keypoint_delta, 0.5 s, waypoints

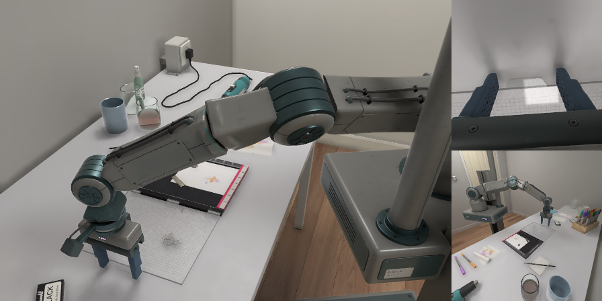R -217 646 529, 1 100 2, -93 0 37, 68. Camera 1428, 0 57 82, 100 0 0

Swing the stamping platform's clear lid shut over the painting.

R504510505492500503507499497
